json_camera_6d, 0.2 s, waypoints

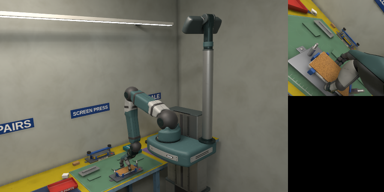R -129 529 1682, 6 97 22, -66 -12 74, 71, tips 16 4 124, 21 90 125, 4 90 125. Base. Camera 871, -4 -98 -19
{"arm": {"position": [-0.129, 0.529, 1.682], "rotation": [-0.750, 0.189, -0.634, -0.659, -0.123, 0.742], "gripper": 0.071, "thumb": [0.016, 0.004, 0.124], "index": [0.021, 0.090, 0.125], "middle": [0.004, 0.090, 0.125]}, "base": [0.000, 0.000, 0.000]}

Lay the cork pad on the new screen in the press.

{"arm": {"position": [-0.129, 0.529, 1.682], "rotation": [-0.756, 0.181, -0.629, -0.653, -0.135, 0.745], "gripper": 0.081, "thumb": [0.016, -0.001, 0.124], "index": [0.021, 0.095, 0.125], "middle": [0.004, 0.094, 0.125]}, "base": [0.001, 0.000, 0.000]}
